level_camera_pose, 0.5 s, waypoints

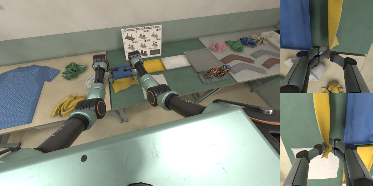R -52 654 513, -7 100 5, -23 -7 97, 0, tips 0 -5 142, 12 8 145, -12 8 145. L -231 641 477, 4 99 9, 24 8 -97, 0, tips 0 5 142, 12 -6 144, -12 -6 144. Base. Camera 769, 0 88 48, 100 0 0
R487664378493600505477493597000t500500500i500500500m500500500 L442660369504599509524508403000t500500500i500500500m500500500 B500500500

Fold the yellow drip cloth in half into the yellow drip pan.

R486655385491599512477486596000t500510495i500492497m500491496 L442655374503599516524515404000t500476484i500519489m500520490
